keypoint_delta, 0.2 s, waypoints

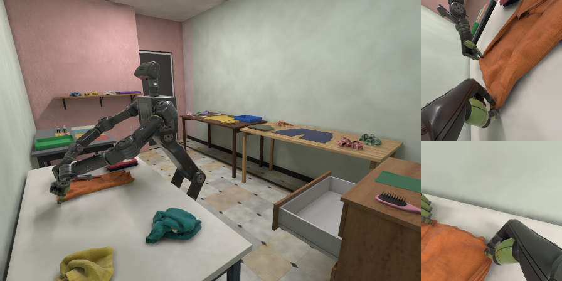R -925 561 1149, 31 85 -42, -80 0 -60, 0, tips 17 38 125, 16 53 126, 7 45 63, -10 43 56, -22 42 51. L -796 574 948, -32 93 -17, 61 7 -79, 0, tips 16 -36 124, 16 -59 125, 6 -44 73, -9 -41 64, -22 -39 59. Base. Camera 1370, -1 27 96, 100 2 0

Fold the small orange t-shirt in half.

R493502507503499503495499497t504541478i509460474m500500500r500500500l501499501 L501504498500500503505501495t500500500i500501500m500500500r500500499l500500499 B499500500
